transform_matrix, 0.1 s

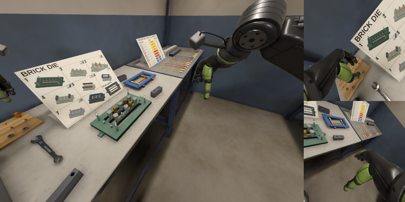R 457 -181 231, 0 0 -100, 100 0 0, 96, tips 15 -12 123, 21 106 124, 4 106 125, -13 107 122, -28 104 102. L 433 541 208, 2 4 -100, -76 -65 -4, 30, tips 15 -24 124, 24 -69 125, 7 -69 125, -10 -40 66, -22 -39 60. Base. Camera 107 2 441, 78 0 -62, 0 -100 0
right matrix: 0.002 1.000 -0.003 0.457 1.000 -0.002 0.000 -0.181 0.000 -0.003 -1.000 0.231; gripper: 0.096; thumb: 0.015 -0.012 0.123; index: 0.021 0.106 0.124; middle: 0.004 0.106 0.125; ring: -0.013 0.107 0.122; little: -0.028 0.104 0.102
left matrix: 0.653 -0.757 0.020 0.433 -0.757 -0.652 0.036 0.541 -0.015 -0.039 -0.999 0.208; gripper: 0.030; thumb: 0.015 -0.024 0.124; index: 0.024 -0.069 0.125; middle: 0.007 -0.069 0.125; ring: -0.010 -0.040 0.066; little: -0.022 -0.039 0.060
base: 0.000 0.000 0.000

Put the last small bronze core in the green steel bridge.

right matrix: 0.002 1.000 -0.002 0.457 1.000 -0.002 0.001 -0.181 0.001 -0.002 -1.000 0.231
left matrix: 0.606 -0.795 0.030 0.460 -0.795 -0.604 0.051 0.602 -0.022 -0.055 -0.998 0.207; index: 0.024 -0.070 0.125; ring: -0.010 -0.040 0.065
